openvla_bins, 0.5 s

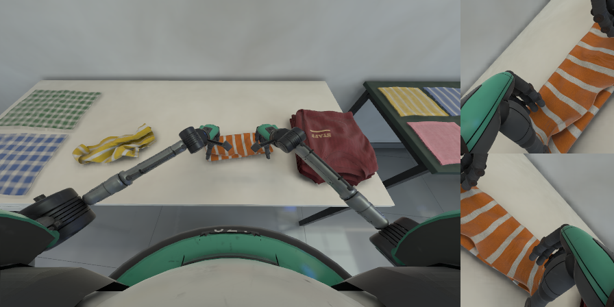R 128 -45 668, -4 42 91, -29 -87 39, 67, tips 6 -25 116, 22 57 126, 4 57 125, -13 57 122, -28 59 109. L -66 -44 668, 3 43 90, -25 88 -41, 69, tips 6 26 116, 21 -58 126, 4 -57 126, -13 -57 122, -28 -59 109. Base. Head 0 54. Camera 1370, 0 -54 -84

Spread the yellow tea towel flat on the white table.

139 115 101 126 131 133 178 128 128 128 128 128 128 128 128 128 128 128 128 128 128 128 105 122 98 126 122 120 182 128 128 128 128 128 128 128 128 128 128 128 128 128 128 128 128 128 128 128 128
